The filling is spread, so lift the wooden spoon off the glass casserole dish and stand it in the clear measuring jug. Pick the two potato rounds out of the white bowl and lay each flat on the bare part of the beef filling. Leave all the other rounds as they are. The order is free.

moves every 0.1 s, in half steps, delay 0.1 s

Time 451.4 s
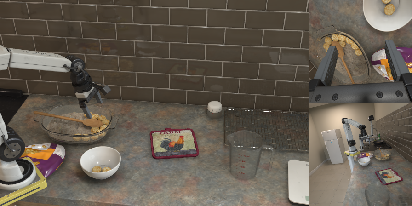C533 R444722578525596509461519410068

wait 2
R495502506502506500500
R489504511506514503493
R480506520512528505500
R473508529515540508494
R466510535517548510500
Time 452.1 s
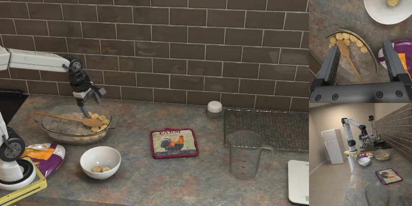C533 R441723581524596511448523418057

R464512534519550510495
R466512537519552510500
R466512537519552510497
R466512537517552510500
R466512535517552510496
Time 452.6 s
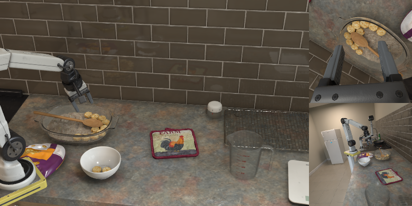C533 R431726590522596517415527454048

R466512535517552510500
R466514535517552512500
R466514535517552512500
R466514535517552512496
R466514535517552512500
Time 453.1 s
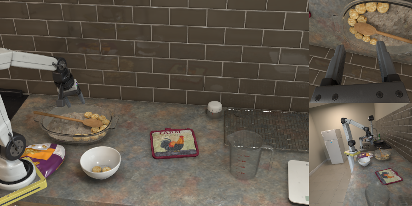C533 R422730600522595521402522502041

R466514535517552514500
R466514535515552514500
R468516535515552514500
R468518533515552514500
R468518533514552516500
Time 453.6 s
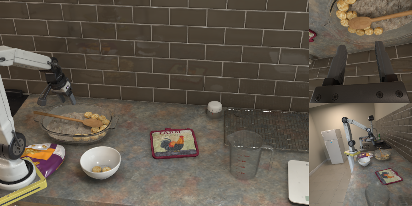C533 R413734609521595524413507549040

R466518533514552516500
R466518533515552514500
R466520535513552513500
R466522535513554513500
R468522535515554514500
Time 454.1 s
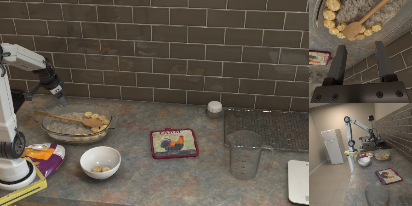C533 R405739618521594526445490583040

R468524535515552514500
R466526535513552511500
R464526536513554511500
R466528535513554511500
R468528535511552509500
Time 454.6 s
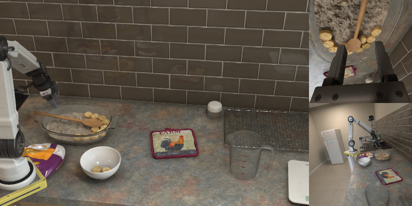C533 R396746627523594526492475596040

R473524527509540507500
R480518518508528505500
R491510509504516504500
hold
R500500500
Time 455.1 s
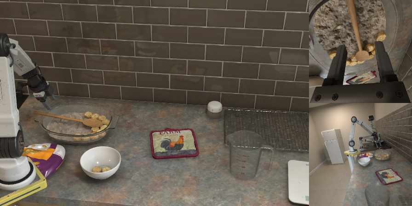C533 R390751632526593525520469593040

R500500500
hold
R500508502
R498520502
R493540505500502500500
R491560509
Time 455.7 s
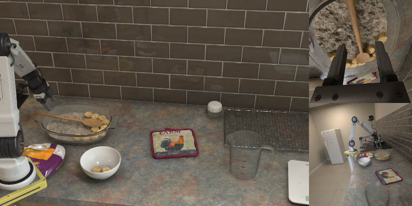C533 R390753633525593525520470593040

R495570512
R501568512
R505552511
R507534507
R506518505
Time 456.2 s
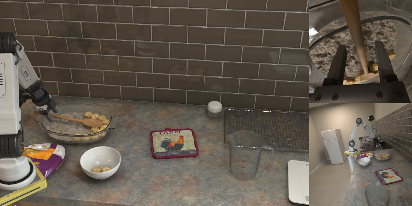C533 R390769636526593525520470593040

hold
hold
R500498500500500500460
hold
hold
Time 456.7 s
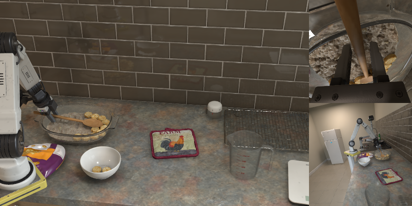C533 R390771636526593525520470593015

hold
hold
R500494500
R500484500
R500468500
R500452500
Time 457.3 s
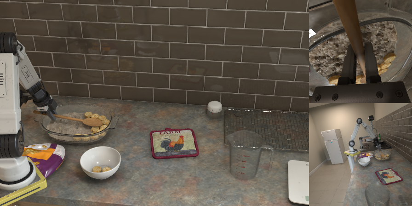C533 R390769636525593525521470593011

R500444500
R500444500
R500456500
R500470500
R500486500
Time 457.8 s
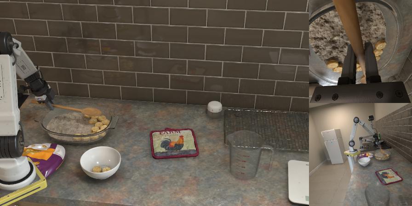C533 R390756636525593525521470593011

hold
R500500500
hold
hold
R509496495498500496500
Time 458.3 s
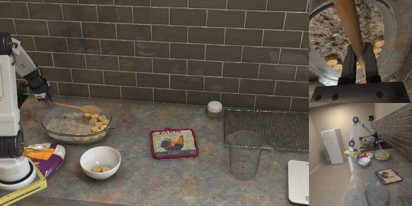C533 R390754636526593525520470593011

R521490488497496494500
R543478476493490491500
R564466465489486487500
R581458456486484482500
R590456451482480480500
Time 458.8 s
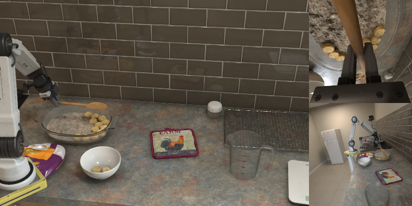C533 R399750631530593522513473595011

R594454450480478480500
R594454448478478482500
R594456446476478483500
R594456448473476485500
R594456450473476485500
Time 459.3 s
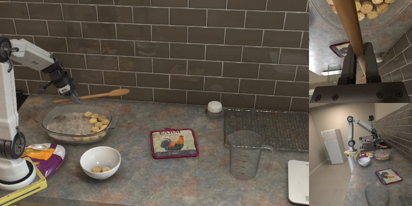C533 R423738618542590512490491599011

R592458449471476487500
R590460449471476489500
R590462449471476489500
R588462451469478489500
R583464452469478491500
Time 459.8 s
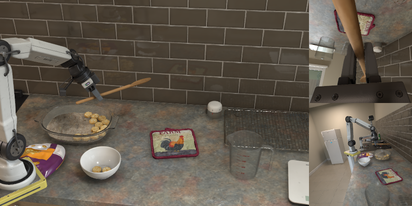C533 R447727604550587500469518593011

R581466454469478493500
R579466454469478493500
R579466456466480494500
R577468456466480494500
R577470456466480494500
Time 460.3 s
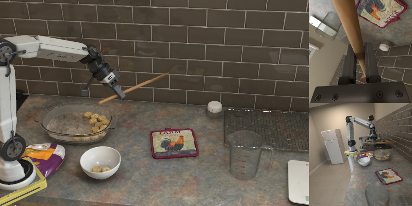C533 R469718592557581486454545577011

R575470458466480494500
R575472458466480496500
R575472458466480496500
R577472456466482498500
R577474456466482498500
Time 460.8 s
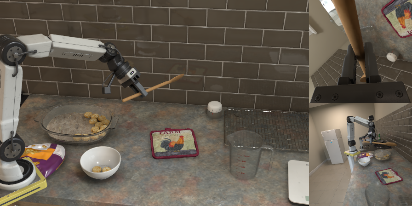C533 R489711580563573473444567549011

R579476456466482498500
R579476456466482498500
R579478456466482500500
R579480456466482502500
R581482454466482502500
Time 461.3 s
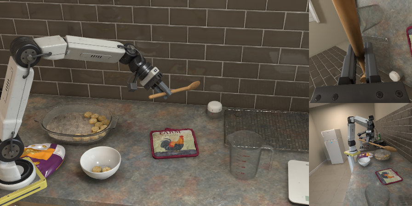C533 R510704569569562463439577517011

R581482454466484502500
R581484454465484504500
R581486454465484504500
R583488454465484506500
R583490454465486506500
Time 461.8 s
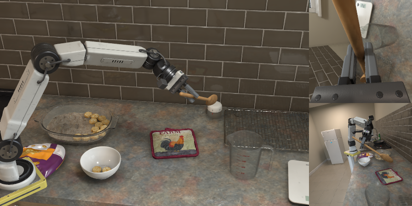C533 R532700556573552455436575482011

R583492452465488506500
R583494452463488508500
R581496454465488510500
R577498458467490509500
R560498468475492505500
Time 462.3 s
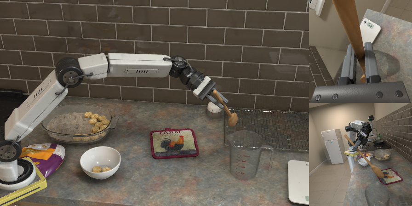C533 R554698544574542448434558453011

R539500478481496504500
R519498488
hold
R500498500500498500500
hold
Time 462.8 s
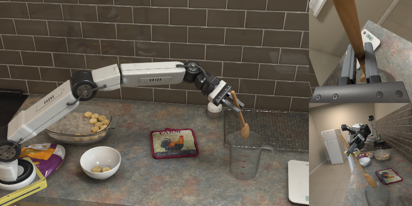C533 R564698539575537445434549443011

R500500500500500500500
hold
hold
R500510504
R501522506
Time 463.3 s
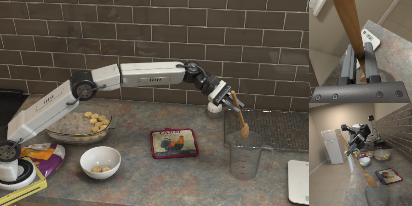C533 R564698539575537446434548442011

R503546508
R507570513
R510584515
R510586515
R510588515
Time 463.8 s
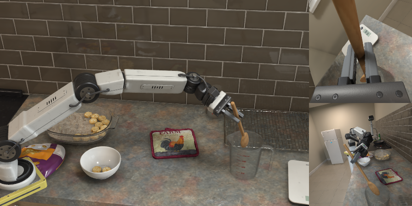C533 R565712541575537446434549442011

R512588517
R510574515
R507558511
R505542507
R504532504
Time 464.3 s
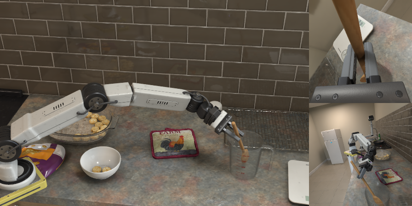C533 R568732545575537446434549442011

R504522504
R504518502500500500540
R502510502500500500540
R500504500500500500540
R500500500500500500521
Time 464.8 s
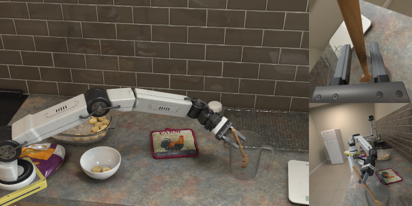C533 R569738546575537446434549442037

hold
hold
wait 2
R491492505
R480482514
R461464526
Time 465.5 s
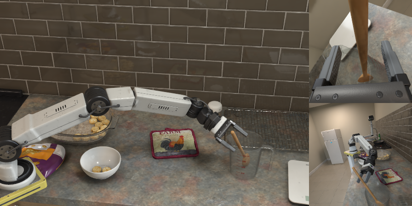C533 R567737547575537446434549442058

R442456534500498502496
R424462532499496508500
R413478525499494512494
R402490518500492516500
R392502511500490520496
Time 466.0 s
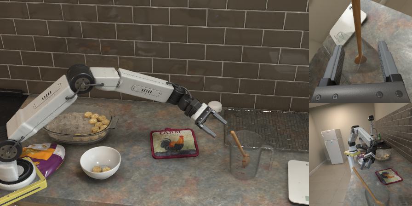C533 R549729554575541448434544440048

R387510508500486522500
R387514508499484524500
R386518510499482526500
R386524510497480528500
R386528510499478530500
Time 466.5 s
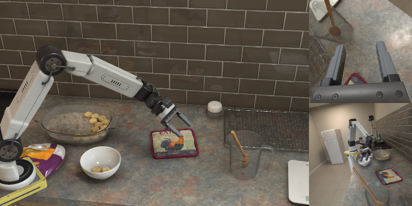C533 R519732557571556458435530430044

R388530510499478532497
R389532508499476532500
R388534510499474532500
R390538511499472530500
R390540511499472528500
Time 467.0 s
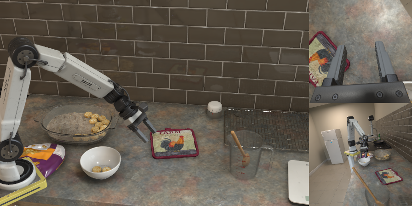C533 R489740559561574472447512416041

R390542511499470528500
R392544509499470526500
R398544509499472524500
R407542508502474522500
R429532507500480516500
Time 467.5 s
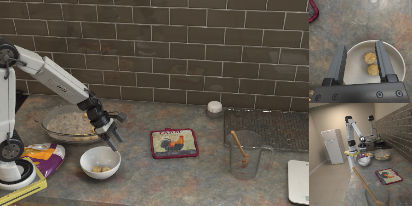C533 R461751562548587486469501405041

R453522503501488510500
R476512501501494506500
R492504501
hold
hold
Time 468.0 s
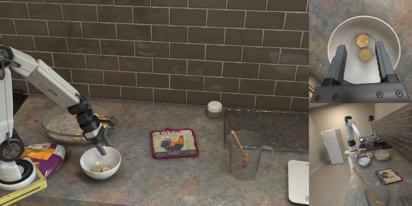C533 R452755562543590490477500403041

R500512500500498502500
R496528502499496506500
R492552503501492512500
R492572503503490514500
R492582503503490514500
R492582503503492512500
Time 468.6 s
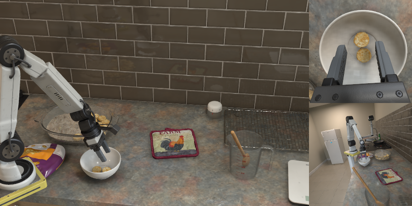C533 R451765563536593493482499402041

R494566503503494508500
R496544502
R500526500
R500514500
R500506500
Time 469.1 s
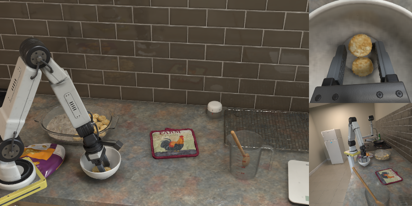C533 R450780563531595496487500401041

hold
R500502500
R500502500500500502497
hold
hold
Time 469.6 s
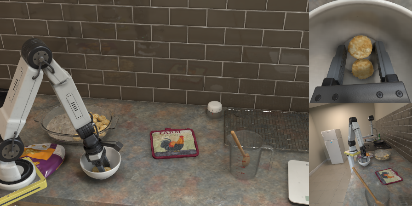C533 R450781563531595496487500401040

R500500502500500500497
hold
R500500500500500500497
hold
R500500500502500500497
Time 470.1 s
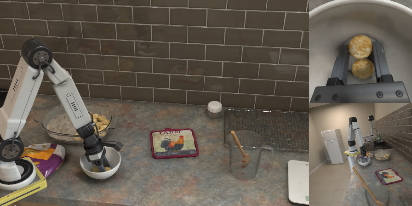C533 R450781563530595495487499401032

hold
hold
R500498500
R502488500
R502476500
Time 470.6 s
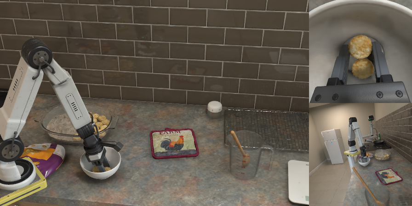C533 R450781563530595496487500401032

R500466500
R498460502
R498456504
R497448508504498498500
R493440513508498499500
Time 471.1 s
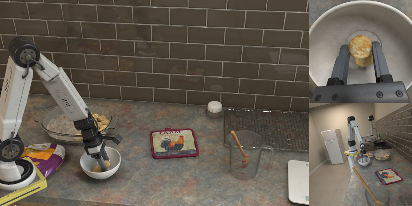C533 R450772564530595496486500401032

R490442515508498499500
R493456513508498499500
R495474510
R498488504502500500500
hold
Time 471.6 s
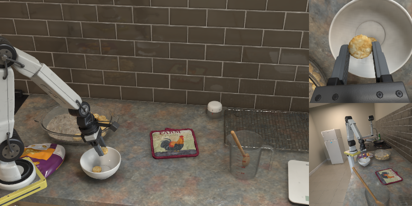C533 R448760567532595503488507401032

hold
hold
hold
R493500511500494500500
R483498526502486500500
R471496545504476500500
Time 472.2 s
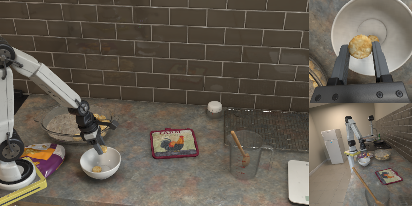C533 R447759569531595504491507401032

R461496560504466500500
R454496570504462498500
R452496573504460498500
R452496575502460498500
R452496575502460500500
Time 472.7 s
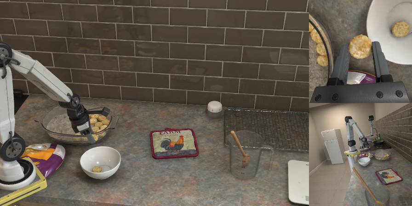C533 R436758585529594517523510403032

R450498575502462500500
R448500577502462498500
R447500581500460498500
R445500581498460498500
R445502583496462498500
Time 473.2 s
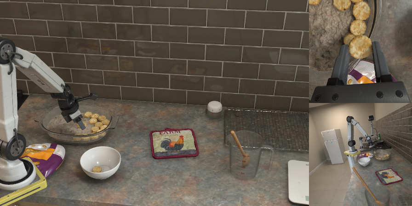C533 R422757606522594526556510418032

R443504584496462498500
R440506588494462495500
R440508588492462495500
R443522582492464495500
R450540573494468495500
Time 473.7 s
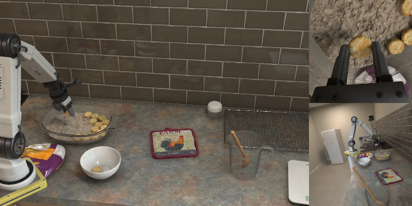C533 R407759629517595528581503441032

R466558551496478498500
R481566528498488500500
R493556511500494500500
R498538504
R500522500
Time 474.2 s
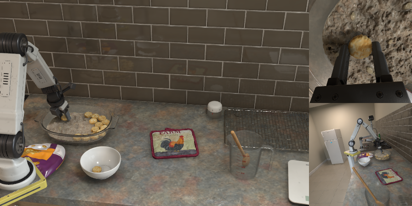C533 R400773638514595527589500454032

R500512500500500500513
R500506500
hold
hold
hold
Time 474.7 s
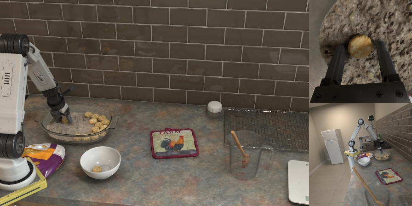C533 R400776638514595527589500454045

hold
R500488500
R500472498
R503448494500502500500
R507430487500506500500
R522428462500516502500
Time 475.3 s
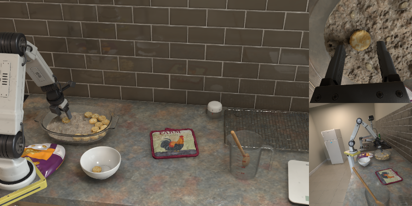C533 R401768638515595527588500453045

R537440438502526504500
R546464422502534504500
R549484417502538502497
R549494415500538502500
R549496417500536502500
